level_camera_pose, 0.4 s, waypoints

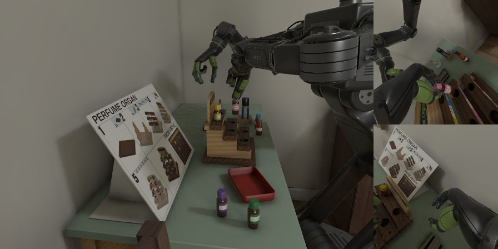R 74 153 1030, 4 98 -20, -97 0 -22, 32, tips 15 23 124, 24 70 126, 6 70 126, -10 40 66, -21 39 60. L 171 203 905, -25 93 27, -33 19 -93, 14, tips 15 -33 124, 24 -62 126, 6 -62 125, -10 -42 57, -22 -42 51. Base. Camera 1185, -1 31 95, 100 4 0
R519538507504598480403500478032t500500500i500500500m500500500r500500500l500500500 L543551476475593527467519407014t500500500i500500500m500500500r500500500l500500500 B500500500

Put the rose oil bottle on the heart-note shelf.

Rr500500499 L535552457479594527464518408001t501493498i499505498m500503499l501500500
